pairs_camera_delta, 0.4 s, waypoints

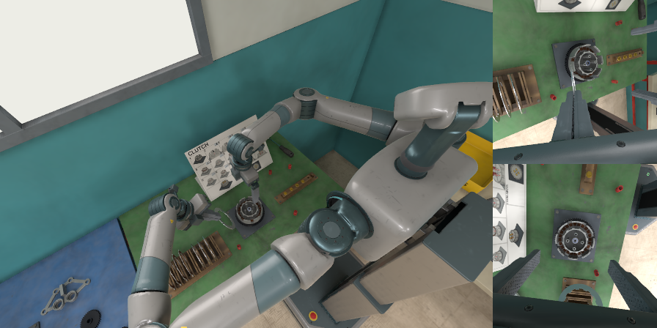R 0 101 932, 7 60 80, 54 65 -53, 122. L -115 203 878, 48 30 83, 69 -71 -14, 1. Base. Camera 1065, -8 -60 -80

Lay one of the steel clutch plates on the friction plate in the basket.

R: position x=-1 y=-2 z=-2 rotation rx=+0.0 ry=+0.2 rz=-0.1 | L: position x=+39 y=-30 z=+38 rotation rx=+18.1 ry=+20.6 rz=-16.8 grip=-1 | base forward=+0 left=+0 turn_left=+0.0
